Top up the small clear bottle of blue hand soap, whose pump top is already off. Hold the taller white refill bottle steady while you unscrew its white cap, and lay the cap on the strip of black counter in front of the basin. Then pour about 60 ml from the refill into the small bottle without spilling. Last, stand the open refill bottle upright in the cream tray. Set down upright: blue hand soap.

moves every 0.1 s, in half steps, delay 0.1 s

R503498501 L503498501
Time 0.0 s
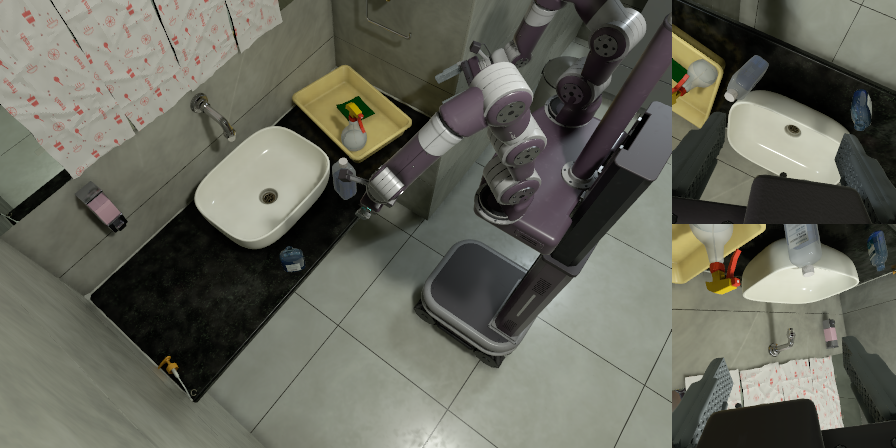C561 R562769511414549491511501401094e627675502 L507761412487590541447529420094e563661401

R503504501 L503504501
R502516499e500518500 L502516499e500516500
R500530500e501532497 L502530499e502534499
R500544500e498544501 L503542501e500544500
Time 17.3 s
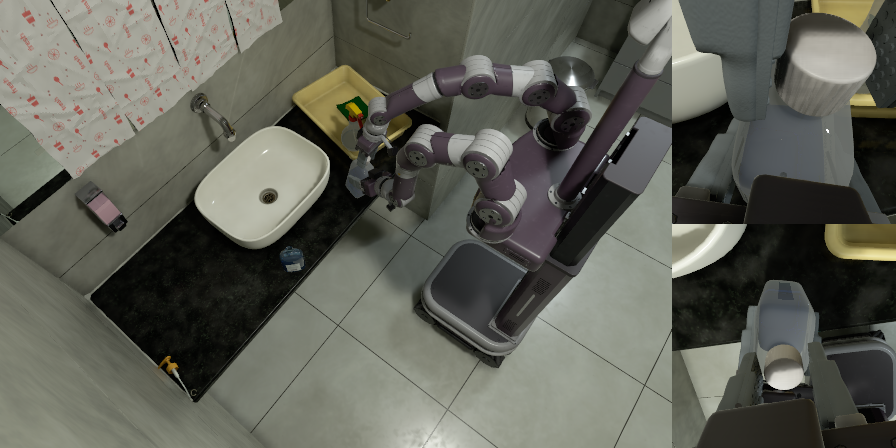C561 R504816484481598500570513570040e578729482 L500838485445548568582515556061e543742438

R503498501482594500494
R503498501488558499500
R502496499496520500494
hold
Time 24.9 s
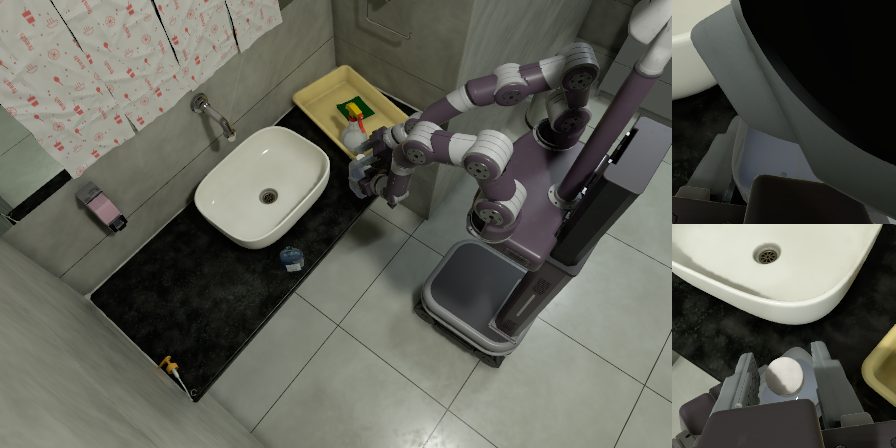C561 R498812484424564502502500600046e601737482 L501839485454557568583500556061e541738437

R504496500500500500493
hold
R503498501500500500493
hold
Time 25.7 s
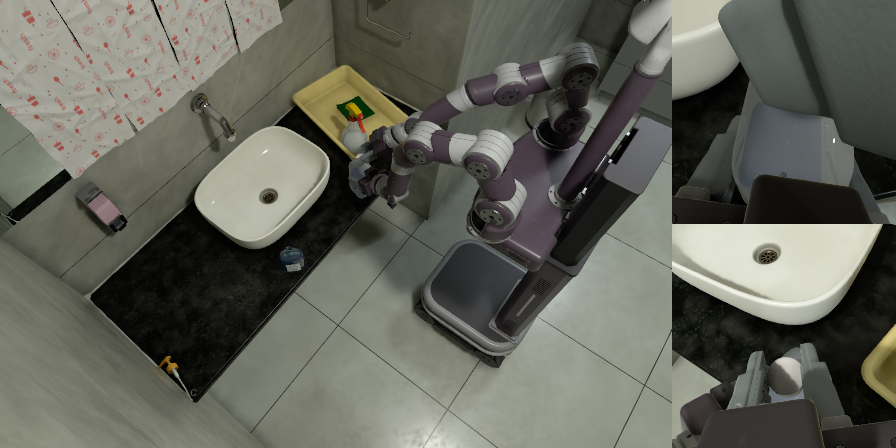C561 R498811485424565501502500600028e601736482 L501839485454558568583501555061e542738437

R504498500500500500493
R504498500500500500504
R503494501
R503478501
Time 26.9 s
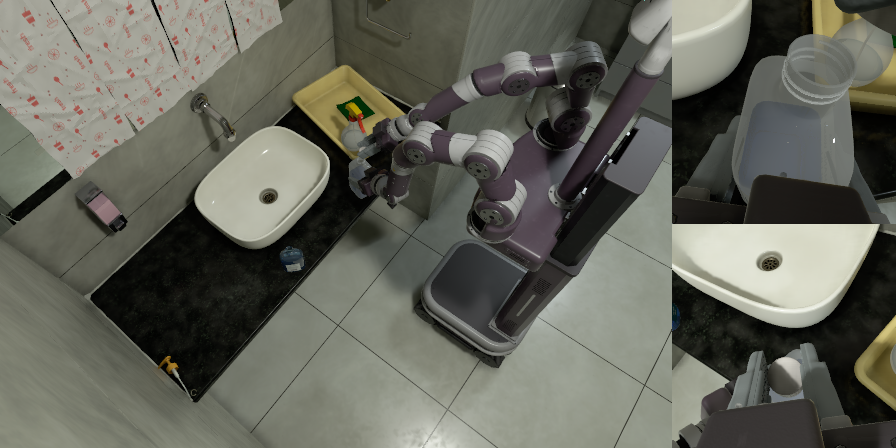C561 R500803485424565501502500600028e603727482 L501839485454557568583500556061e541738437

hold
R498490492 L496490478
R492486484 L487486453
R487490479 L480484425
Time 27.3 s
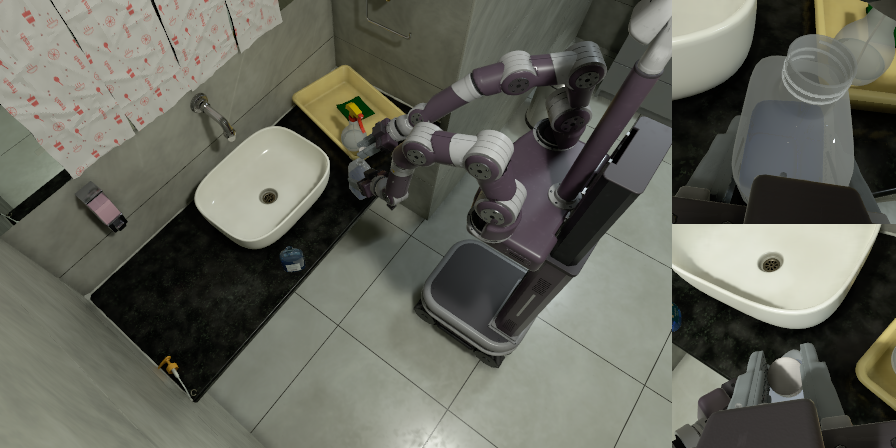C561 R499801484424565501502500600028e603727481 L500838482454558568583500555061e541738435

R487500475500498500500 L473486406500498500500
R482518464501494502500 L467490394500496500500
R477540454501492502500 L465496390500494500500
R471554443498490501500 L464498388
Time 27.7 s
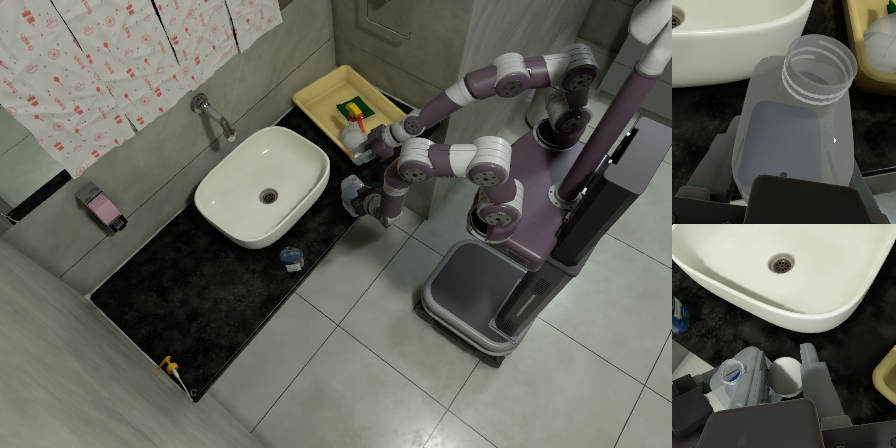C561 R495804477424565500499500600028e598726479 L494836462454557568582500557061e536735421

R468560436498488501500 L463498386498494501500
R468562431501486502500 L465496386499494503500
R468564431501486502500 L466496387501494502500
R468564436499486503500 L466496387500494500500
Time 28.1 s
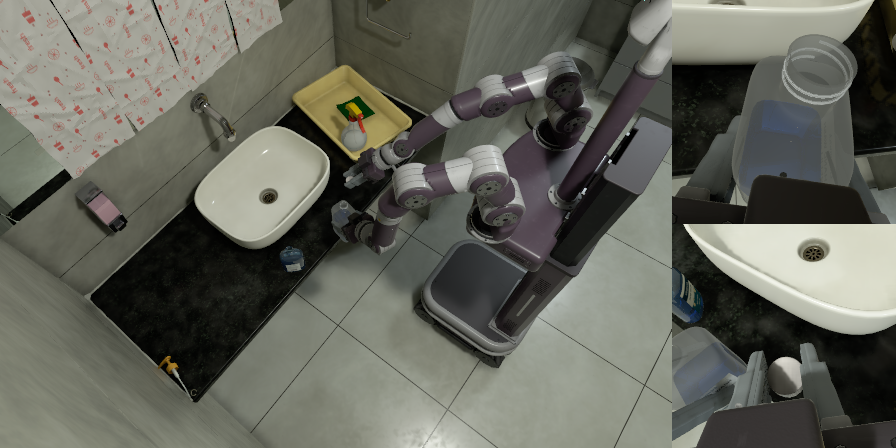C561 R488818464424565493491499600028e590739474 L485836439451557566581500559061e532735404

R468566440498488501500 L465496386498494501500
R470570453498492501500 L463496386498494501500
R472578462499494503500 L464496388500494500500
R473584478499496503500 L462496389500492500500
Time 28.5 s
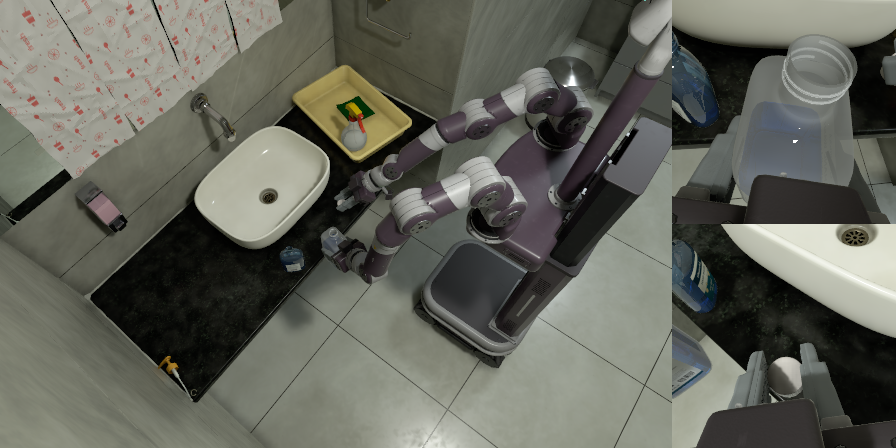C561 R480834452425565488484500599028e582754469 L477836415450557564578499562061e530737387

R477584489 L459496391499492503500
R484568495 L452498396499490503500
R490550498 L444498403498486501500
R496536500 L434496408498484501500
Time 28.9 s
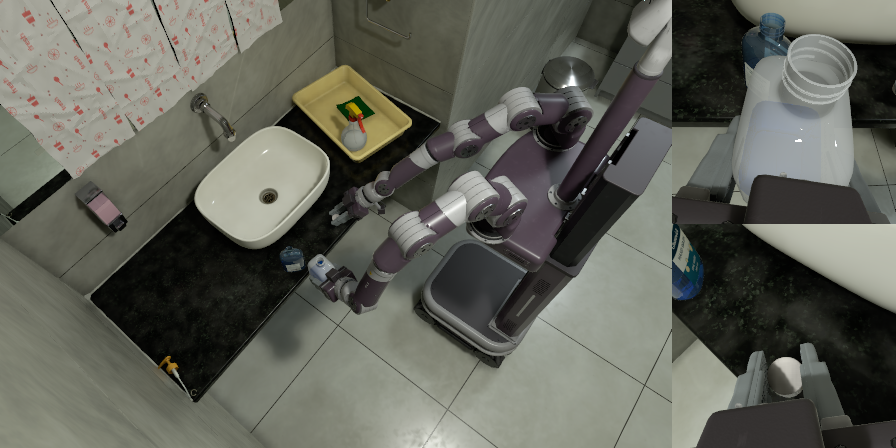C561 R476849450425565487483500598028e577773467 L468836396446557562575500566061e530742375

R501528502 L427496413498482501500
R503524501 L426496419501480502500
R504522503500500500518 L430496423501480502500
R505512502 L444496438499484503500
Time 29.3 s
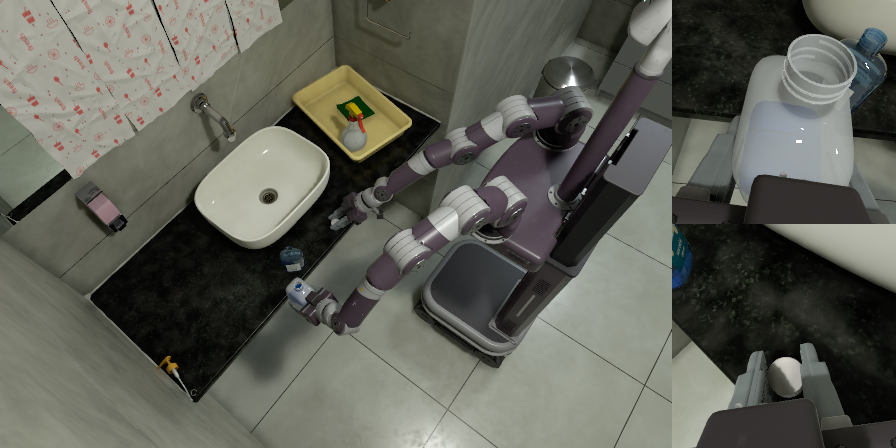C561 R475856450425565487483500598028e576781467 L453837377440557555567499574061e527750368

R505498502501500502518 L463494458499488503500
R513476503 L483494479
R523454502500498500515
R527430487499496498500
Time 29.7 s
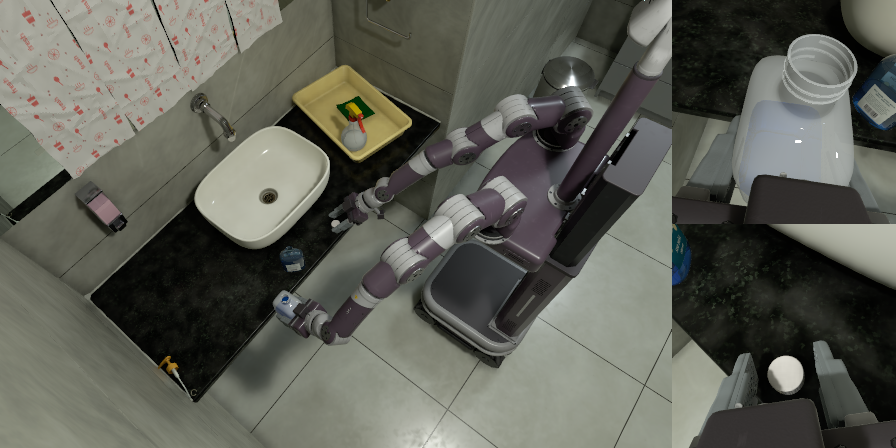C561 R475857450425565487483500598049e577781467 L444837368435557550561500579061e525756366

R525420470500494496506
R513430455502492495500
R505448448503492492500
R502456445503492492500
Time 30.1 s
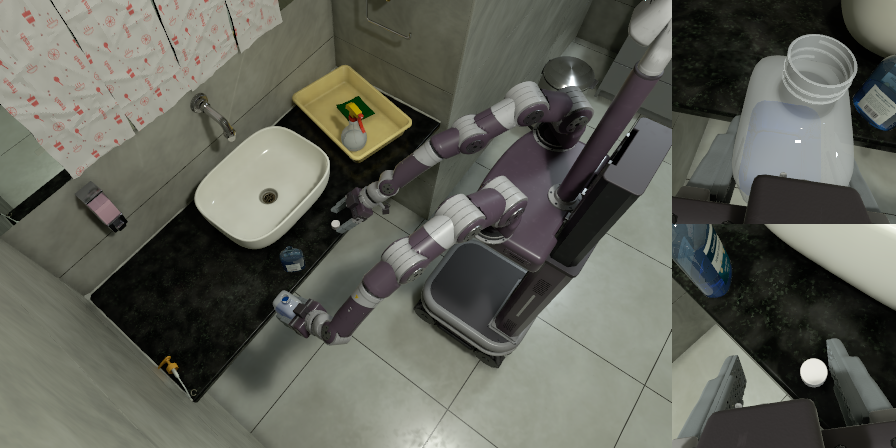C561 R479841442427567484478500598070e578765465 L444837368435557550561500579061e525757366

R503454443501486493505 L503494501500500500500
R504450437501476493500 L503494501
R504454442501472493505
R505470462502474495500
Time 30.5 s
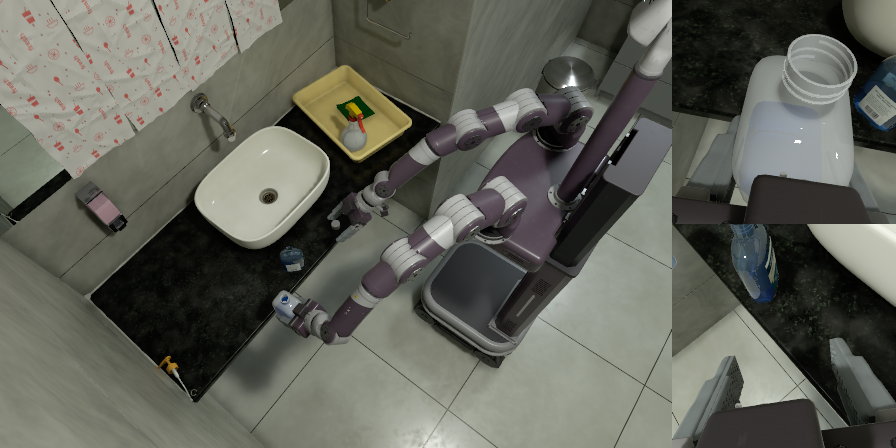C561 R478832429434571476466500594080e573753459 L443837368435557550561500579061e525756366

R503482479501480497500
R503490492
R504494500498496501500
hold
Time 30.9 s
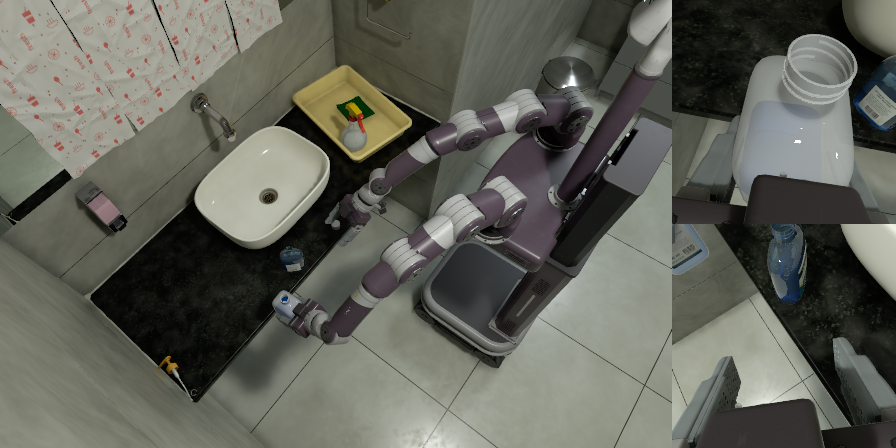C561 R478829425438573469455500589080e573753459 L443837368435557550561500579061e525756366

hold
hold
hold
hold
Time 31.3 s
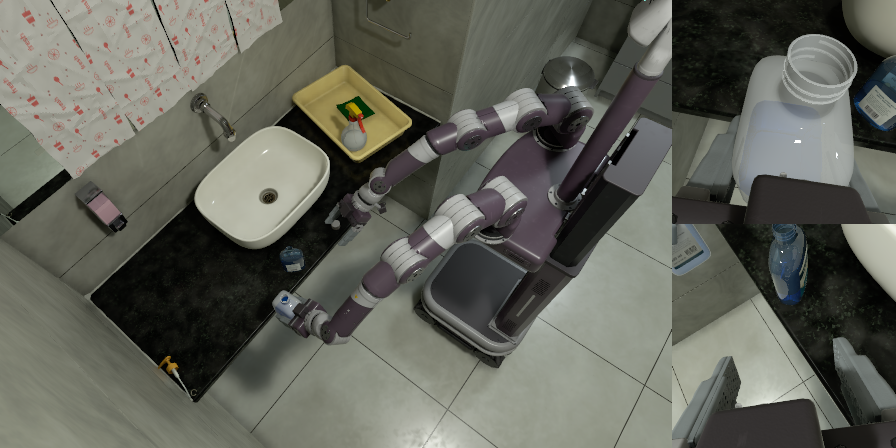C561 R478829425438572469455500589080e573753459 L443837368435557550561500579061e525756366

hold
R505498502
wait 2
L495492512492500506500
L485486523482500513500
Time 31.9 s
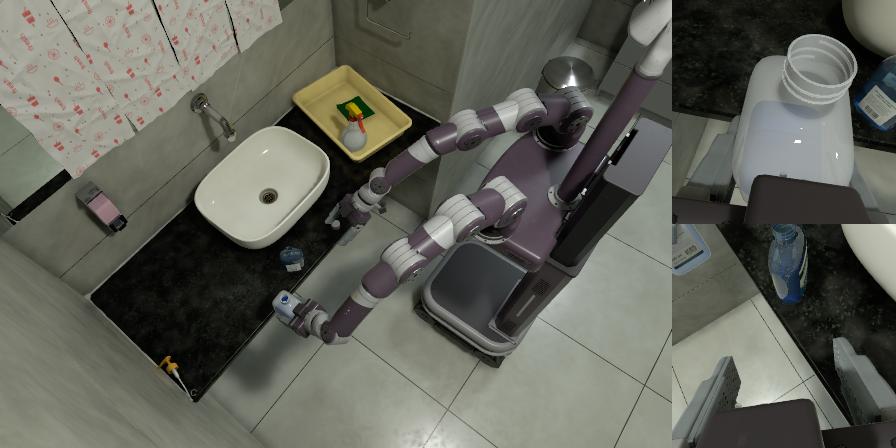C561 R478829425438572469455500589080e573753459 L443837368435557550561500579061e525756366

L477482534476500519500
L472480538471500521500
L470480542470500524500
L470478542470500524500
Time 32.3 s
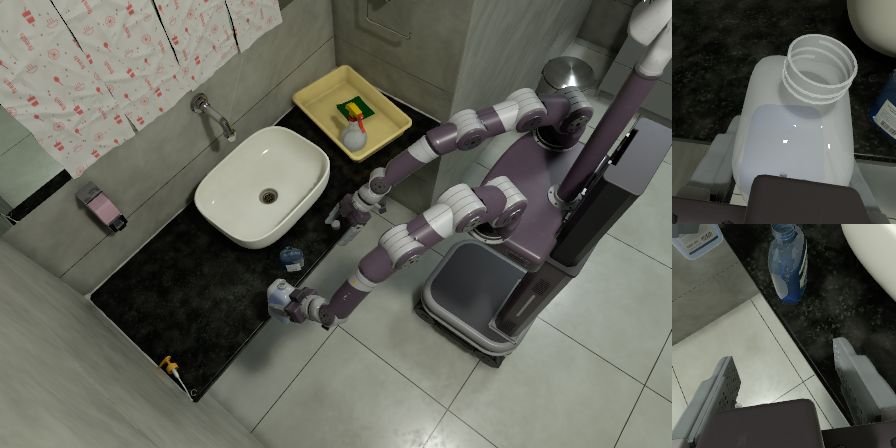C561 R478829425438572469455500589080e573753459 L437834375426556538559525577061e524752373

L470478542469500522500
L471476541467500523500
L473478540468500525500
L475480539470502524500
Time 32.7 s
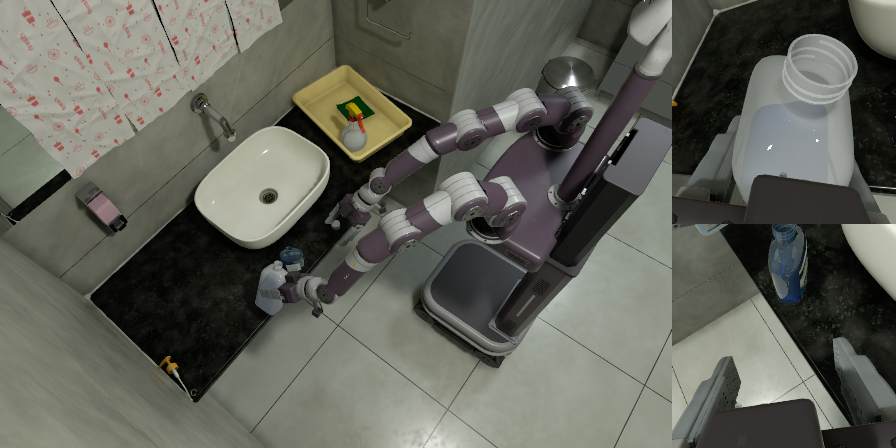C561 R478829425438572469455500589080e573753459 L430831384417549526552552568061e524751383

L481482534471502523500
L487486527473500522500
L492490520474500520500
L496492515478500518500
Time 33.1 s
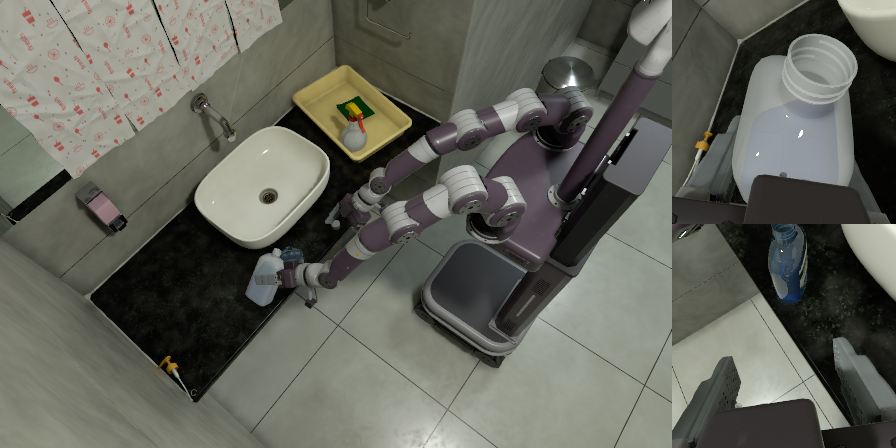C561 R478829425438572469455500589080e573753459 L426829390410541518543571556061e526755391

L500492513478500518500
L504494512478500518500
L504496509478500518500
L506498508479500517500
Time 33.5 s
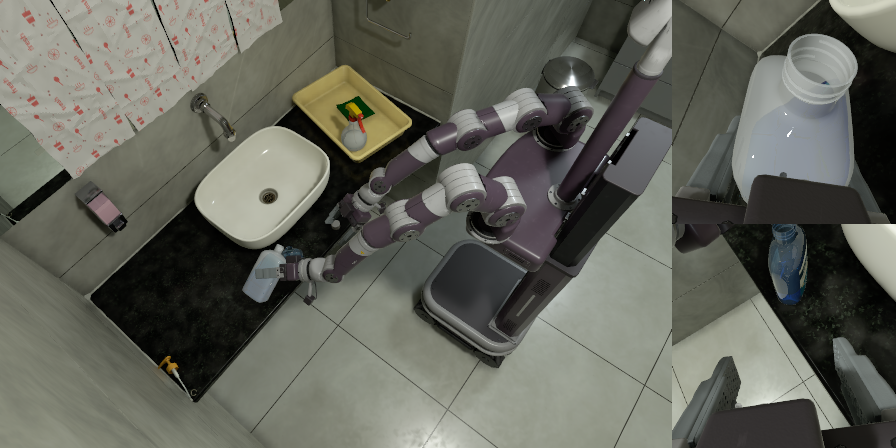C561 R478829425438572469455500589080e573753459 L425829392406532511533584543061e528760395

L508498507479500517500
L508500507479500517500
Re500502500 L508498507481500516500e508534507
L507498505484500513500
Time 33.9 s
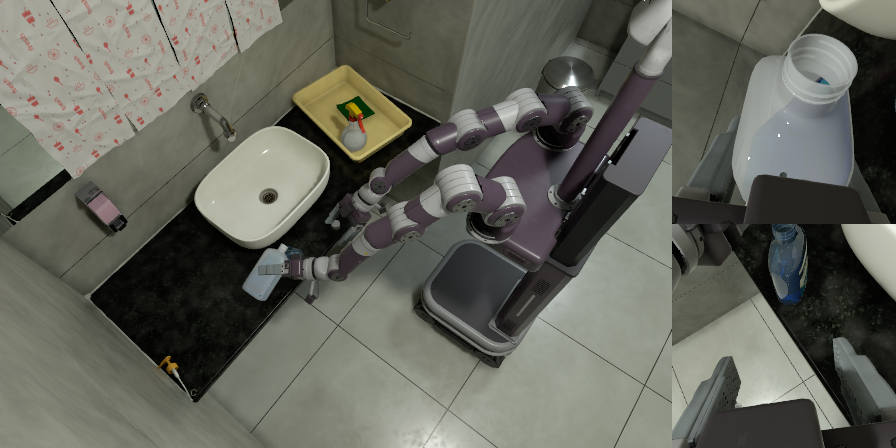C561 R478829425438572469455500589080e573753459 L426830394402520507521594527061e529766397

L504496504490500507500
hold
hold
hold
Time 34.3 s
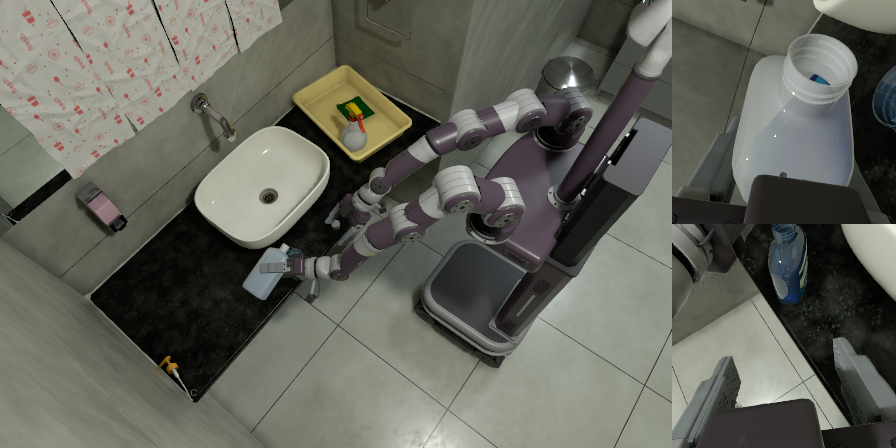C561 R478829425438572469455500589080e573753459 L426830394401516506517596522061e530769398

hold
hold
hold
hold
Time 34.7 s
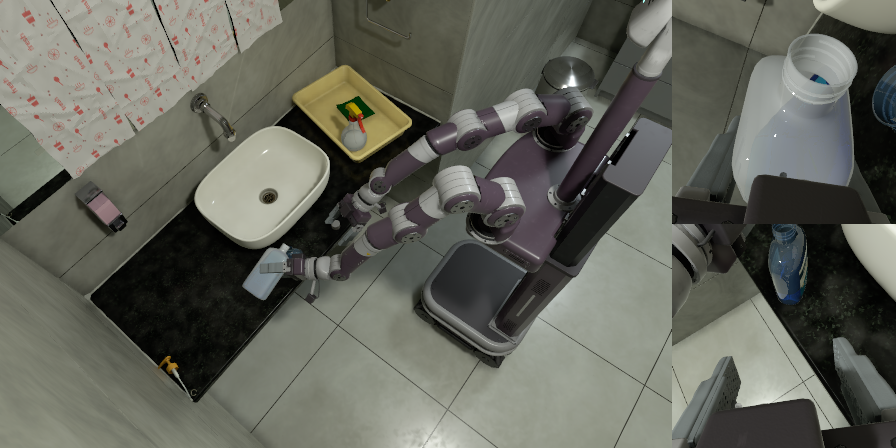C561 R478829425438572469455500589080e573753459 L427830394402516506517596522061e530769398

hold
L504496498496500504500
L503496496492500506500
L503492496491500509500
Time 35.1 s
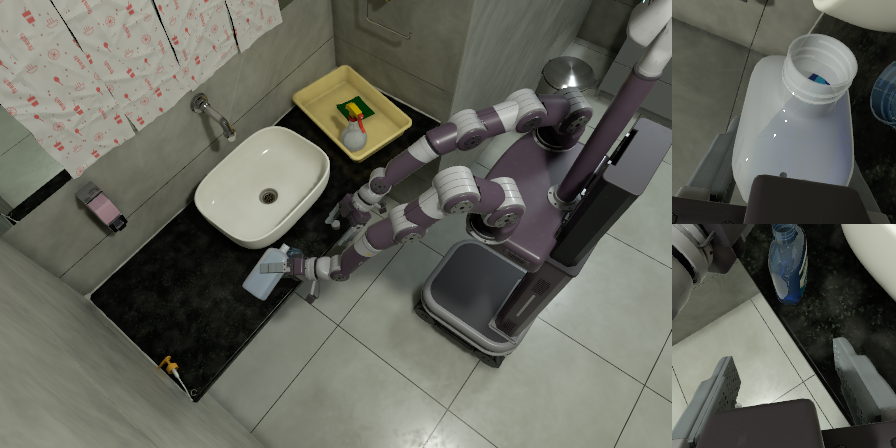C561 R478829425438572469455500589080e573753459 L427830394401515506516596521061e530770398

L503488496489500510500
L503490496489500510500
L501490497489500510500
L501494497490500507500e491506496
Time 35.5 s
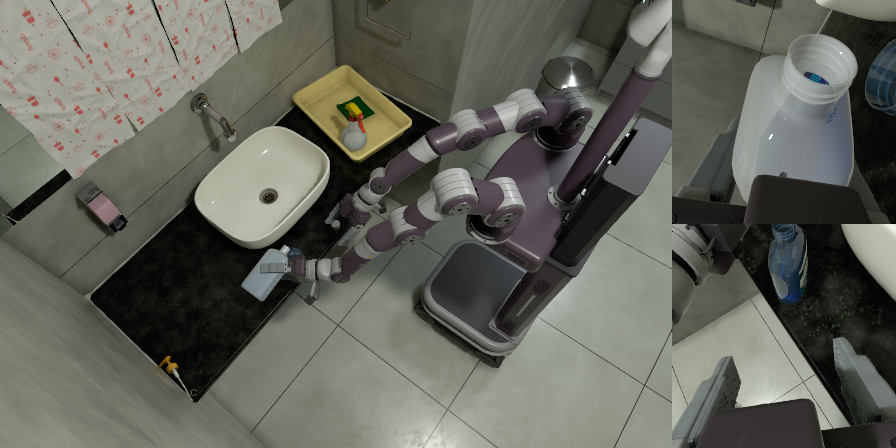C561 R478829425438572469455500589080e573753459 L426829393401509505509599513061e531772398

L504498498494500505500
L504496498
L504494500496500502500
hold
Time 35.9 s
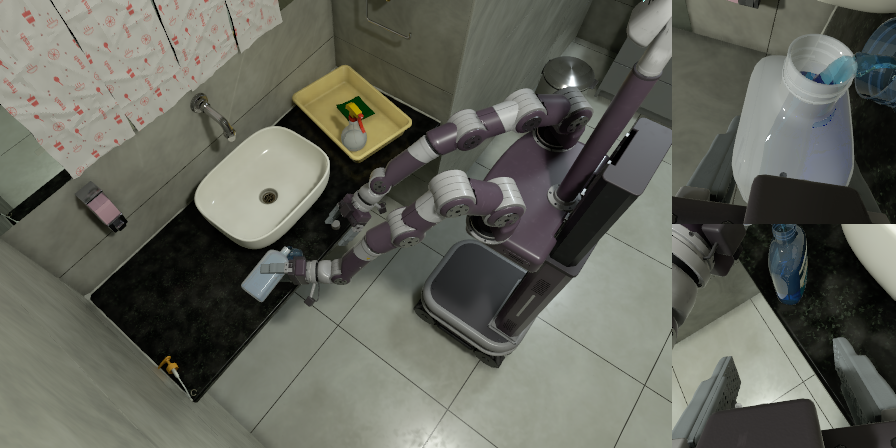C561 R478829425438572469455500589080e573753459 L426829393400506504507599509061e529773397

hold
hold
L503494501499500503500
hold
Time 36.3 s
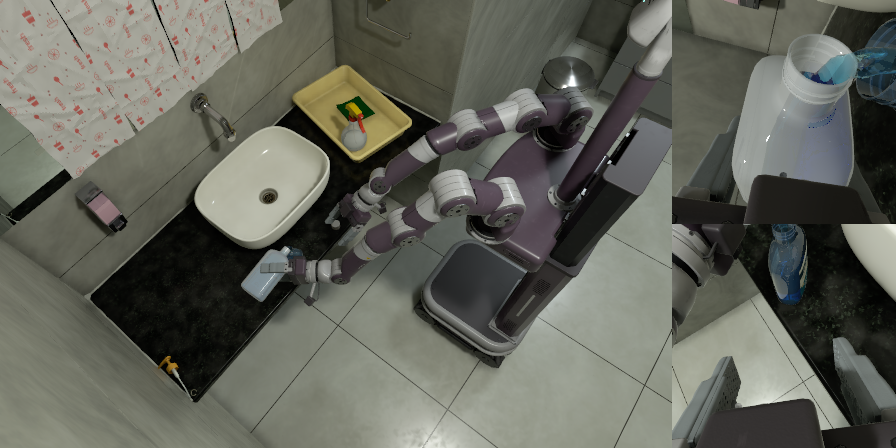C561 R478829425438572469455500589080e573753459 L426829393400506504506600508061e529773397

hold
hold
hold
hold
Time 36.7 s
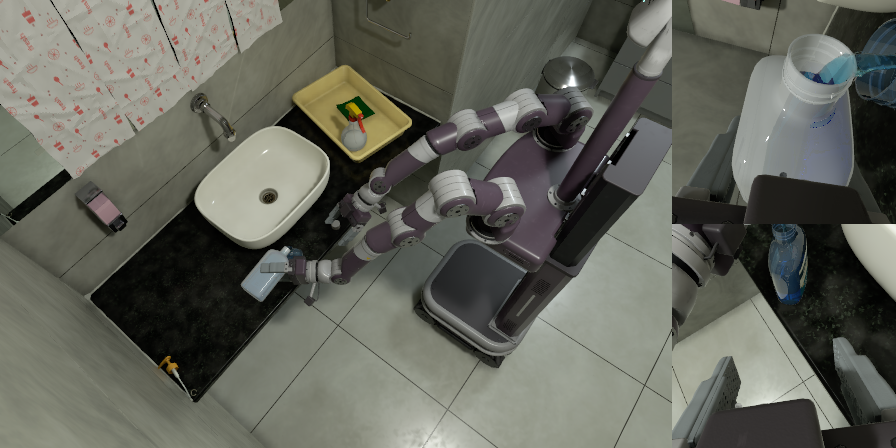C561 R478829425438572469455500589080e573753459 L426829393400505504506600507061e530773397

hold
hold
hold
hold
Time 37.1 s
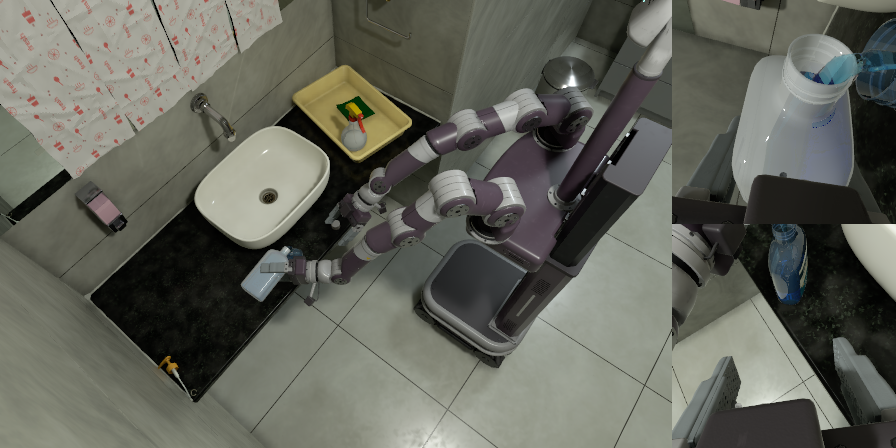C561 R478829425438572469455500589080e573753459 L426829393400505504506600507061e530773397

L503492501498500501500
hold
hold
L504496500
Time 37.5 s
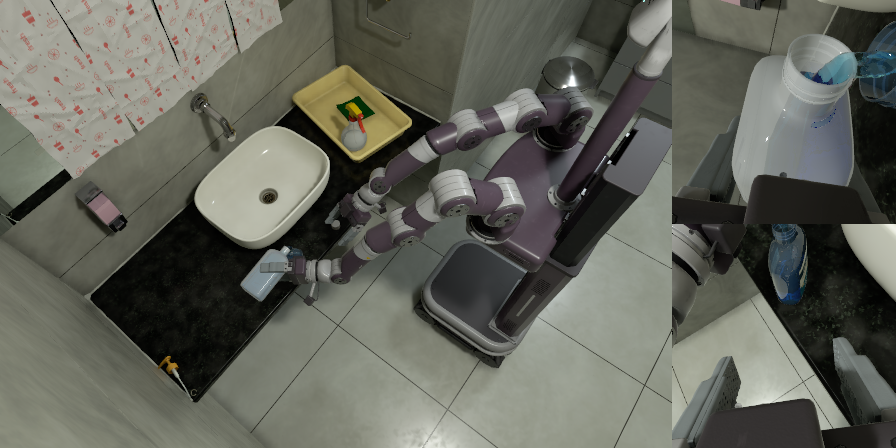C561 R478829425438572469455500589080e573753459 L426828393400506504506600507061e530773397

L504496500499500503500
hold
L503494501
hold
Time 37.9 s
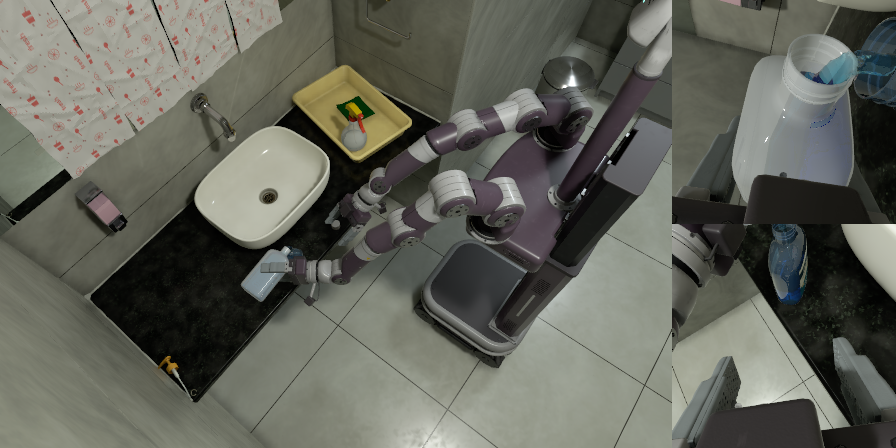C561 R478829425438572469455500589080e573753459 L426829393400505504505600506061e530774397

hold
hold
hold
hold
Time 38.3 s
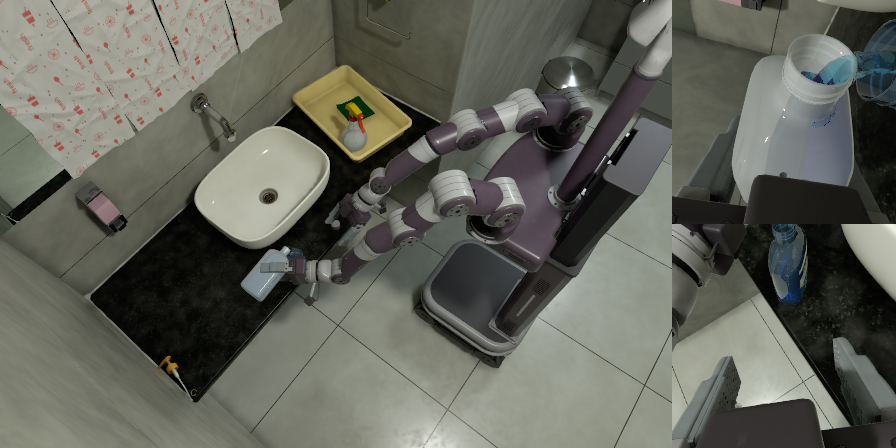C561 R478829425438572469455500589080e573753459 L426828393400505504505600506061e530773397

hold
hold
L502494499498500501500
hold
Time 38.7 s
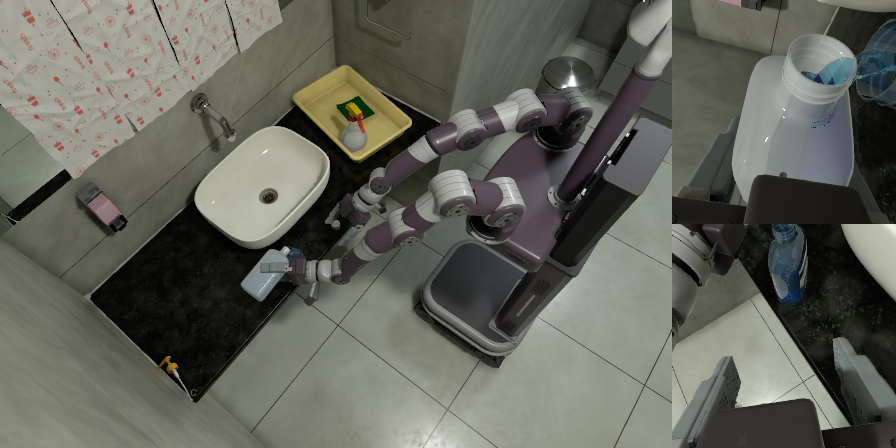C561 R478829425438572469455500589080e573753459 L426828393400505504505600506061e530773397

L504494500
hold
L503494501499500503500
L503494501
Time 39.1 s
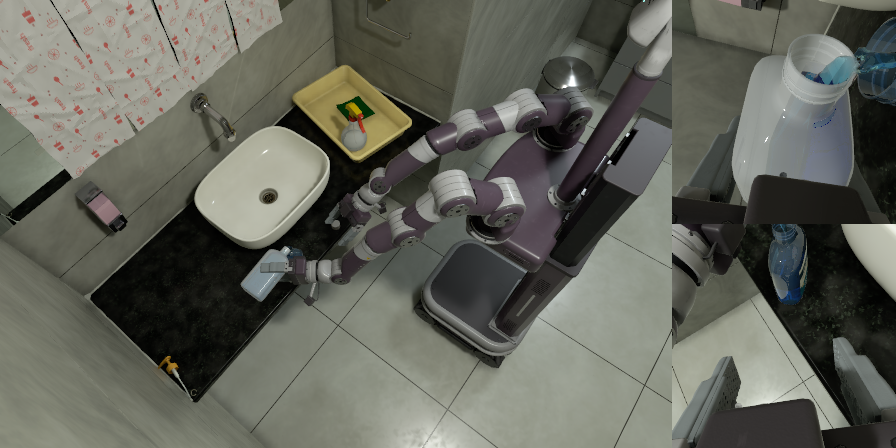C561 R478829425438572469455500589080e573753459 L426828393400505504505600506061e530773397

hold
hold
hold
hold
